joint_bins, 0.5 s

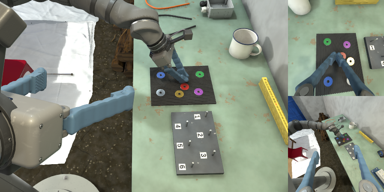R joints 65 60 -9 141 -115 112 -8, 379 -193 414, 55 55 -62, 72 -69 3, 124. L joints 79 19 -95 69 -121 56 3, 721 13 23, 42 -32 -85, -61 -79 0, 0. Camera 372 -427 692, 24 53 -82, 89 -45 -3

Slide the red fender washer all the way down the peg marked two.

128 128 128 128 128 128 128 255 127 119 127 123 125 129 133 1
